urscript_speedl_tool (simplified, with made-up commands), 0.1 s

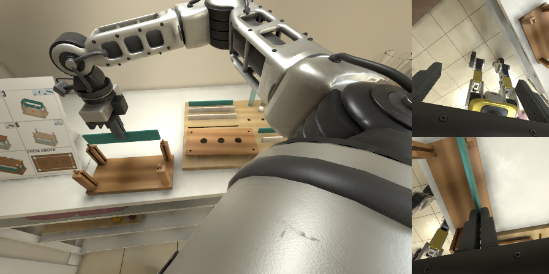R -235 327 306, 0 100 0, -7 0 100, 4. L -358 79 5, 0 100 0, 65 0 76, 110. Base. Head -49 48. Camera 1333, 0 74 67, 100 0 0

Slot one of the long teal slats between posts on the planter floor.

right: speedl(in_tool([-0.002, 0.000, 0.026, 0.00, 0.00, 0.00]), a=5)
right: rq_move(255)
left: speedl(in_tool([0.000, 0.000, 0.000, 0.00, 0.00, 0.00]), a=5)
left: rq_move(0)
set_base([0.000, 0.000, 0.00])
set_head([0.00, 0.00])
